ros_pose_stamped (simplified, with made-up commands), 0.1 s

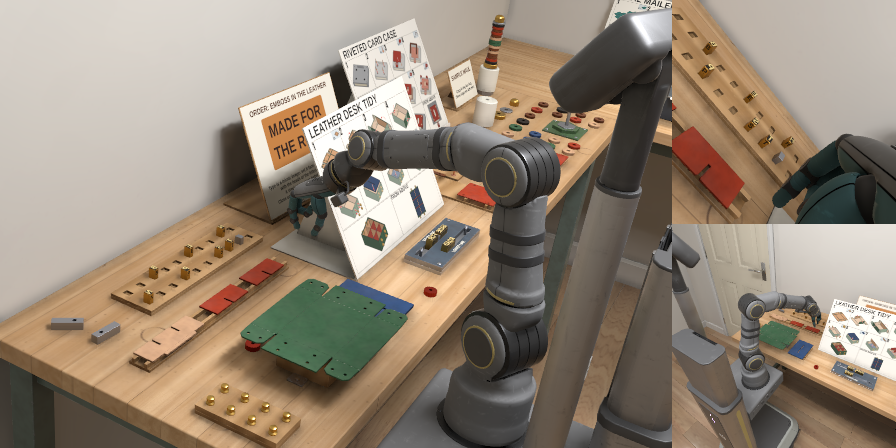R 483 -133 111, 1 -9 -100, 100 -4 2, 14, tips 13 21 104, 13 58 106, 5 36 62. Base. Camera -196 1185 887, 38 -80 -46, -87 -48 12
pose: {position: {x: 0.4829, y: -0.1327, z: 0.1106}, orientation: {x: 0.720, y: 0.693, z: -0.025, w: 0.035}}
gripper: {position: 0.0137}
thumb: {thumb_x: 0.0128, thumb_y: 0.0207, thumb_z: 0.1045}
index: {index_x: 0.0128, index_y: 0.0578, index_z: 0.1056}
middle: {middle_x: 0.0052, middle_y: 0.0362, middle_z: 0.0621}
base: {forward: 0.0000, left: 0.0000, turn_left: 0.000}

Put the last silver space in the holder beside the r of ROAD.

pose: {position: {x: 0.5528, y: -0.1286, z: 0.0914}, orientation: {x: 0.722, y: 0.690, z: -0.028, w: 0.041}}
gripper: {position: 0.0138}
thumb: {thumb_x: 0.0130, thumb_y: 0.0203, thumb_z: 0.1045}
index: {index_x: 0.0127, index_y: 0.0576, index_z: 0.1056}
middle: {middle_x: 0.0056, middle_y: 0.0361, middle_z: 0.0617}
base: {forward: 0.0001, left: 0.0002, turn_left: 0.000}
